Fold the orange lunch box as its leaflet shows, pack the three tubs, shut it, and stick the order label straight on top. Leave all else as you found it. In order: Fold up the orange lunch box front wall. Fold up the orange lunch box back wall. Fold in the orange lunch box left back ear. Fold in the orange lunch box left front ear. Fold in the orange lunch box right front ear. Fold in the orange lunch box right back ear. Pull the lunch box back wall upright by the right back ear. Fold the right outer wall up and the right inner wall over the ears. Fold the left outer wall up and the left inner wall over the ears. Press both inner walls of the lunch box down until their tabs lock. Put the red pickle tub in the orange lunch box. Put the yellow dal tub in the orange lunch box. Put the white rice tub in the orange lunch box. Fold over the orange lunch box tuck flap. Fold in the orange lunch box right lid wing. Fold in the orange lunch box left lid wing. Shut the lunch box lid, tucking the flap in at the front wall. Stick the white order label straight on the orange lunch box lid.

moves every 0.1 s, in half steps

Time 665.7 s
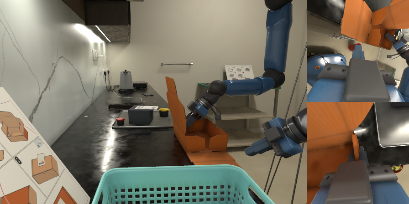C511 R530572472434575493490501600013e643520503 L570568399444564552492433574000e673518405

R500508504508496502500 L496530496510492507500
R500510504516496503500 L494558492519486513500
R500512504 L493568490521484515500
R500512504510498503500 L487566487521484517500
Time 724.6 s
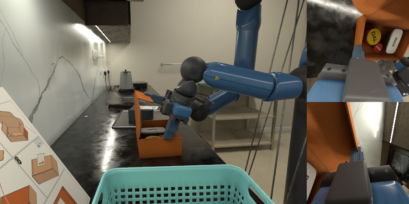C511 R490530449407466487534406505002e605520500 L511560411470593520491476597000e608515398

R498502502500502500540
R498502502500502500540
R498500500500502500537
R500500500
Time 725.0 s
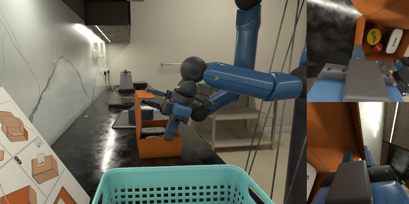C511 R490530449407466487534406504042e605520499 L511560411470593520491476597000e608515398

hold
hold
R498498502501500488500
R500494502503502476500
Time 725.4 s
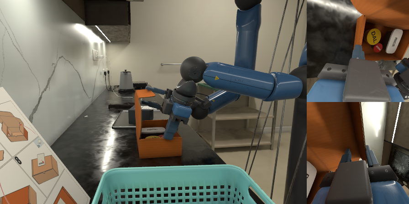C511 R490530449405472488528404504046e606520500 L511560411470593520491476597000e608515398

R502492502506500470500
R502490500504500470500
R502490500504500472500
R502492498504500470500
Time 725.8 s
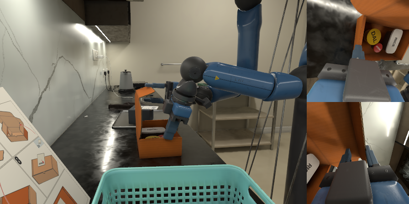C511 R491527449401494487506400501046e612520504 L511560411470593520491476597000e608515398

R500490500504500470500
R500490500504500470500
R502490500506500470500
R502490500506500470500
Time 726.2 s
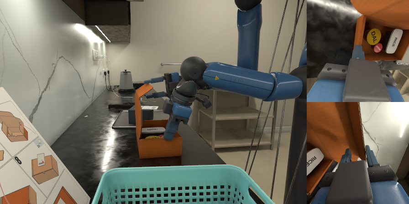C511 R491525449402517488483401498046e612520505 L511560411470593520491476597000e608515398

R506484502504500462500
R512476503507500452500
R520466499507498448500
R524462501507498450500
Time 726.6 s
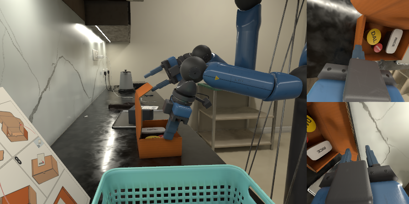C511 R495518450414549488451413494046e607520501 L511560411470593520491476597000e608515398

R519476527494506456500
R509496559480516459500
R500510574472522460500
R496516572472524460500
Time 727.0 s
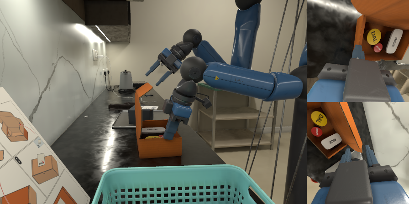C511 R497518462431572487427433513046e599520497 L511560411470593520491476597000e608515398

R488524565472524460500
R479534557472524460460
R471542548472524460460
R469548544472522460460
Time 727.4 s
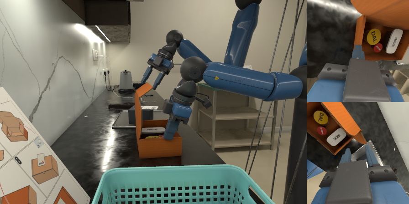C511 R492526474453586480416463539046e588518497 L511560411470593520491476597000e608515398

R467548544472522462500
R465548544472524462460
R466546538472524460473
R462540532472522460500
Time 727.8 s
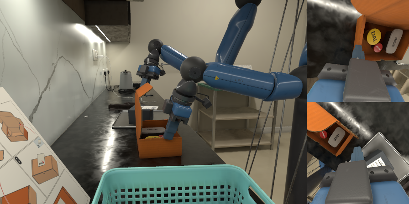C511 R485536483475591466419499558000e575515500 L511560411470593520491476597000e608515398

R455530520472522462500
R450520505472522464500
R452508495478518469500
R463500490483514477500
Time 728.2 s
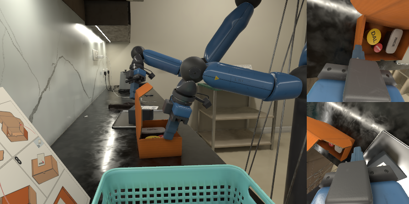C511 R475540484492587451432531566000e559507505 L511560411470593520491476597000e608515398

R476498491491508487500
hold
hold
hold
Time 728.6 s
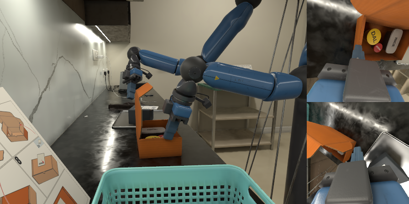C511 R473539483494586449434535567000e555504505 L511560411470593520491476597000e608515398

R503500482500496500500
R506500466500492500500
R512500469500494500500
R521500479
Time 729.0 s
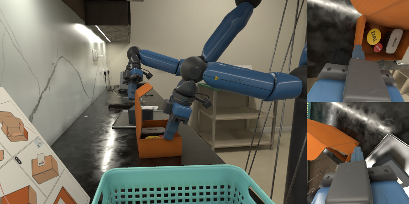C511 R475539477496586449432535564000e555504503 L511560411470593520491476597000e608515398

R531500492
R538502502
R546508505500506500500
R552512501500516500500
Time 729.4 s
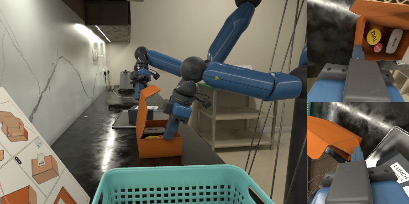C511 R484540478493586449434534567000e563509503 L511560411470593520491476597000e608515398

R552514493500522500500
R549510483500526498500
R540506468498530498500
R526500457498536500500
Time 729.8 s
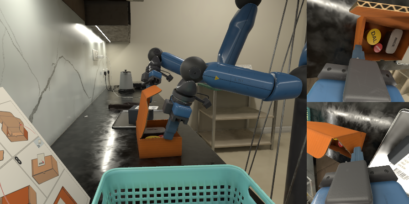C511 R494542473483586452451535580000e578516501 L511560411470593520491476597000e608515398

R517496451500550500500
R507494454500554500500
R491490489498518500500
R474488529498478500500 L502504500
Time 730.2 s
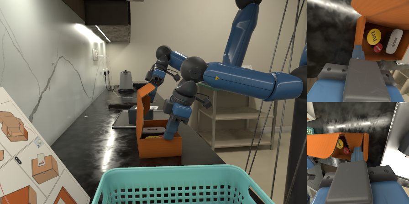C511 R494540468472586457469535588000e586518498 L511560411469593520491476597000e608515398

R459486550498466500500 L502486502
R463492552500474498500 L498462496500502498500
R512514537506498496500 L480446469504516502500
R565538514512518495500 L465446438508532506500
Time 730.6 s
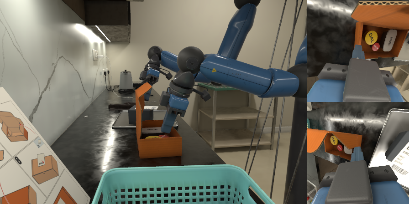C511 R492542478479587456461534586000e578516501 L507552407471593524499474597000e605514397

R574554474516528493500 L460446424512540509500
R553560445516528493500 L456448423512542509500
R529564454514524493500 L442456433512542507500
R509564476510520495500 L429466448510542507500
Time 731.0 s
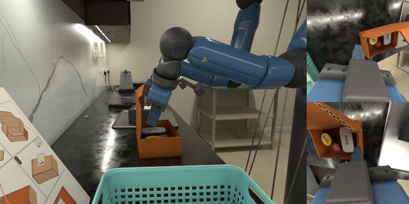C511 R503555469477593471480525595000e592519498 L496541391476588541531467589000e589505386

R500552492 L431480474508534506500
R500534500 L448492495506522504500
R502514502500500500500 L474496503502512502500
hold
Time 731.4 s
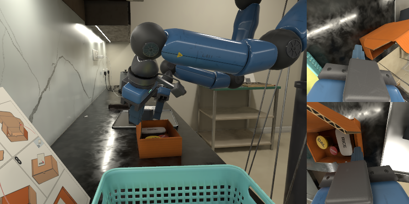C511 R502560468476593472483524596000e594519498 L487539389481586548545464582000e575493381

R502512502
hold
hold
hold
L498500502
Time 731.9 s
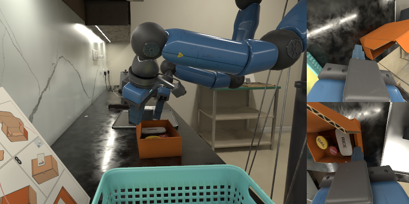C511 R502560468476593472483524596000e594519498 L487539389481586547545465582000e576493381

R504512502502500498500 L498502502
hold
L498500502
hold
hold
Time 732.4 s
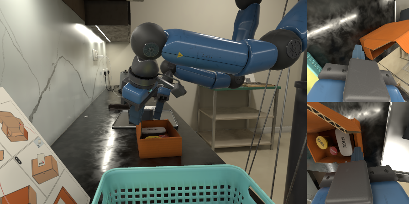C511 R502560468476593472483524596000e594519498 L487539389481586547545465582000e575493381

L497500522500504500500
L496500542500508500500
L502500540500508500500
L513500527
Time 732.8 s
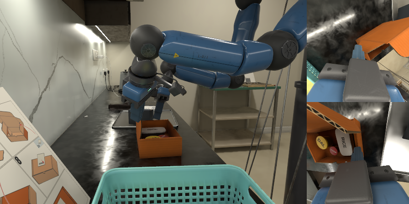C511 R502560468476593472483524596000e594519498 L487539396483586548549465580000e575493384

L523502515500500500500
L530504508500498500500
L538508508500492500500
L545512513500484500500
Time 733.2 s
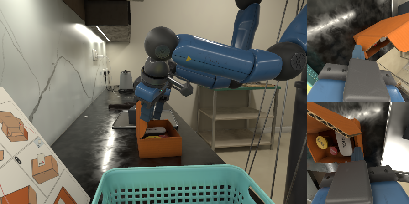C511 R502560468476593473483524596000e594519498 L495540398480586547545465582000e582500386

L545512521500478500500
L540510530500474500500
L528506538500470500500
L514502545502464498500
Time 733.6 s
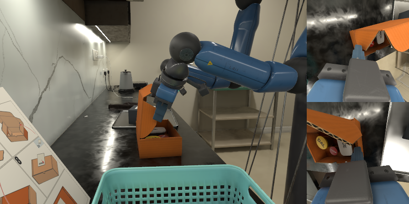C511 R502560468475593473483524596000e594519498 L503542405470586542526466590000e596510391

L501496550502452498500
R502508502 L493492546500448500500
R504488502 L488490507500482500500
R500464506500498498500 L484488467500522500500
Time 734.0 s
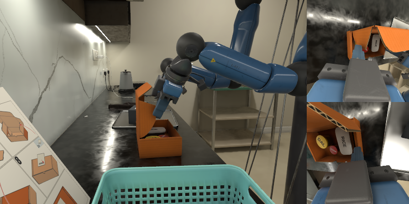C511 R503559469476593473483524596000e594519498 L502541411462586533504465594000e601512395

R484444529496494502500 L475486443500532500500
R469436554492488506500 L467486440502524500500
R460436564490484505500 L454486465502506500500
R451440557488484505500 L448488493500492500500
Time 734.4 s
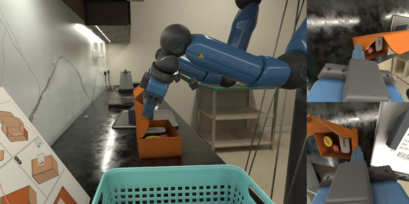C511 R495544480476590465473529592000e587518500 L493537400467586540518464592000e590506389

R430452528488484507500 L466492504498492500500
R418466493490486507500 L488498505
R440478467492488504500 L498500502
R471486454494492504500
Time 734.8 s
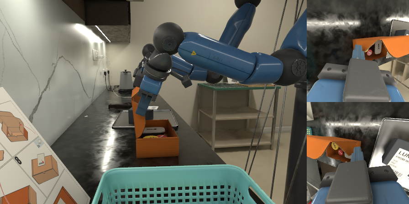C511 R482537479477587456464534587000e571513502 L490537401466586538516465592000e587504390

R492492467
hold
R502500502
hold
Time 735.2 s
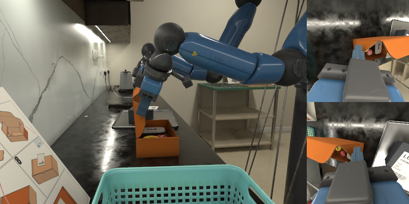C511 R481536475476586455462535586000e570513501 L490537401466586538515465592000e587504390

hold
hold
hold
L502500498
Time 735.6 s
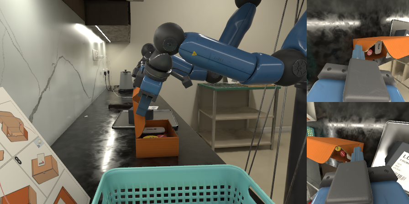C511 R481537475476586454462535586000e570513501 L490537401466586538516465592000e587504390

hold
hold
hold
R487498485500512496500 L471498520500496496500
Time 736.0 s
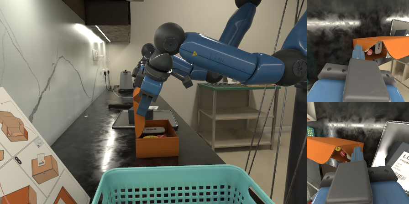C511 R480537475476586455464535586000e570513501 L490537401466586538515465592000e587504390

R478498471502524492500 L448498537500494492500
R488500471503520490500 L464498536501492490500
R501500476501512490500 L490500528501490490500
R509498480500512492500 L505498520500488492500
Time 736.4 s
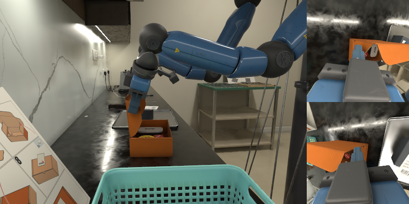C511 R478537469476588460479536591000e568511498 L483537408471588536506464593000e580499392

R513498481500512492500 L509498519500488494500
R513496481500510496500 L507498516500488496500
R509496484498510500500 L505498514500490500500
R513502491497512510500 L510502509499490510500
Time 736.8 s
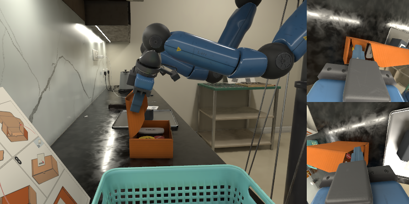C511 R480536466475589462486536592000e569512496 L485536411470589533498464593000e581500395

R518504497499512520500 L520506507497488520500
R532506500502508530500 L532506508492492530500
R542508502506504534500 L540508508488496531500
R548512503509504521500 L546512507487496517500
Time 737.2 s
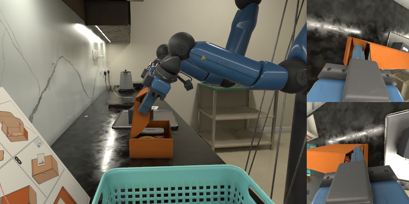C511 R486538466456583466486531594000e586518497 L490538411451583526498469595000e597510397

R546518503510504503500 L548518507488496501500
R544528502512504495500 L544526508488498491500
R542534502512502493500 L540532508491500489500
R540542502513502491500 L538540506491500489500
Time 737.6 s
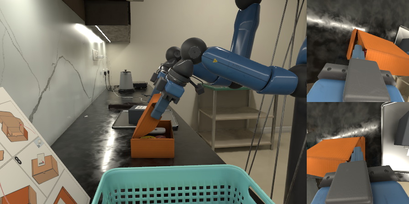C511 R497544467456587477490521597000e595519498 L501544412453587516494479598000e605514399

R538546502513502491500 L538546506489498489500
R532548502511502491500 L532550506491498489500
R526548501506502492500 L526550507495500490500
R518548501502500492500 L516548505499500490500
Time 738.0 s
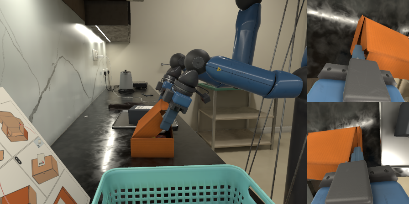C511 R503553468460590484493515599000e600520498 L508554413459590510491485598000e610516400

R512544501500500492500 L508542504
R504528500 L502526504498500496500
hold
hold
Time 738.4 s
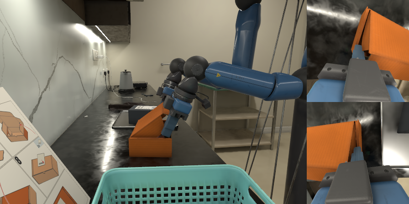C511 R504558468462591484493515599000e602520499 L509558413461591510491485599000e611516400

L498502502
hold
R502500500 L498500500
R512498505500506498500 L497494486
R520498509500514498500 L496482472498502500500
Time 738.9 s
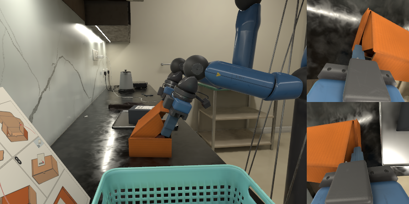C511 R506558469463592485497515599000e602520499 L508557411461591510491486599000e610516399

R516510509500510500500 L494460470492520500500
R506524502 L490438471484540501500
R500520500 L487430473480548503500
L485430475478550501500
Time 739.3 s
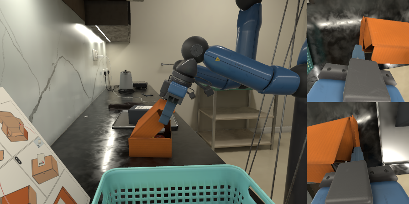C511 R507560469461591486500515599000e605520500 L507543405462592510521498598000e605514398

L485434479478550501500
R500512500 L487438485478548501540
L488446495478548501540
L492454508478550501540
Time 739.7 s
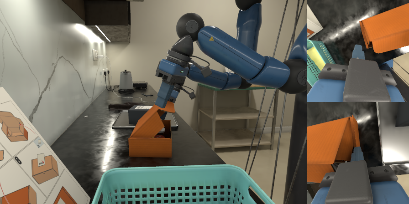C511 R507560469461591486500515599000e605520500 L504530403465593508556514582000e598511397

L497466524478550501540
L500476538480548501540
L503486550480548501539
L503494562478550503500
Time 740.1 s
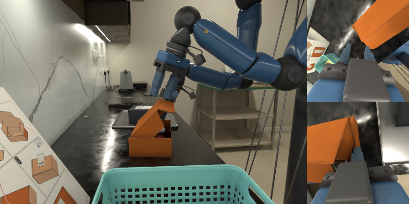C511 R507560469461591486500515599000e605520500 L505525412466594506581526552051e594509401

L506500570478550503500
L508504573480548501500
L508504575480548501500
L506504572480548501500
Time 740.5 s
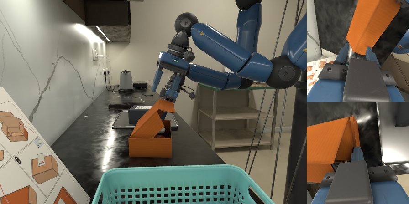C511 R507560469461591486500515599000e605520500 L507526426466594503593533518054e595508408

L505504558484538501500
L502502540490526501500
L501500520494514500500
hold
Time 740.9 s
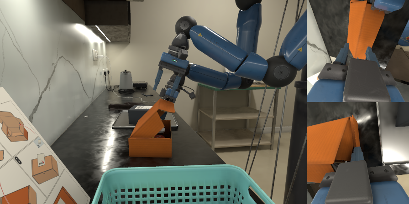C511 R507560469461591486500515599000e605520500 L508526436466594502594534494054e595508412

hold
L496502500
hold
L498504500
L498522498
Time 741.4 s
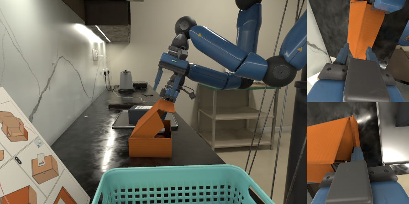C511 R507560469461591486500515599000e605520500 L508526436466594502594534495054e595508412

L498540498500502500500
L500546498
L500544498
L506540498502500504500
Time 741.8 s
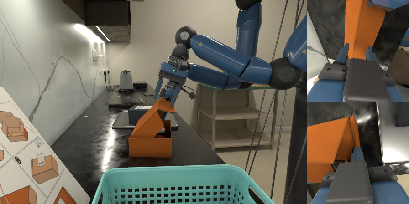C511 R507560469461591486500515599000e605520500 L508536436466594502594534494054e598510411

L512540499502500508500
L512540501501500512500
L506540500501500514500
L496542500501500516500
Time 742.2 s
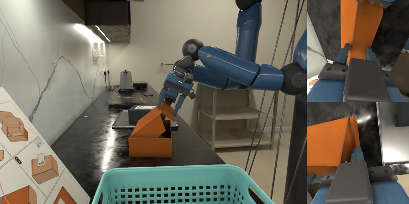C511 R507560469461591486500515599000e605520500 L511544436459591503591542494054e607514408

L488544499501500516494
L482540499501500516500
L480532501499500514490
L482522501499500510500
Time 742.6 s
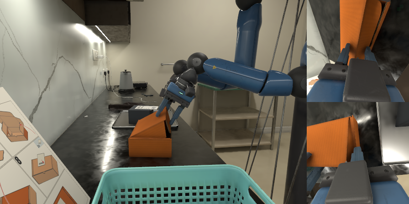C511 R507560469461591486500515599000e605520500 L508551436449586504586551495047e612516407

L486518501
L490514499500500498500
L494512500501500490500
L498514500499500482500
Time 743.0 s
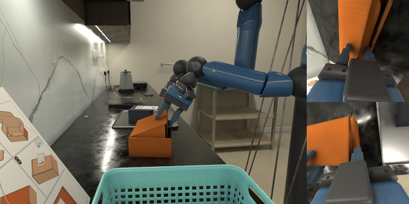C511 R507560469461591486500515599000e605520500 L507554436449586504586551495045e611515407

L504514500499500478517
L514514499499500476500
L522516497497500476522
L524522497497500478500
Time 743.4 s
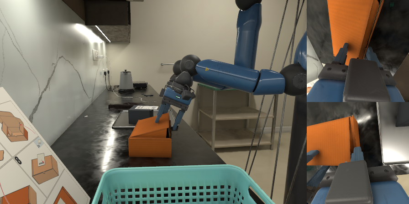C511 R507560469461591486500515599000e605520500 L511557436464593502593536494065e606514408

L520526499499500480505
L514530499499500484500
L506528498
L502522498500500496500
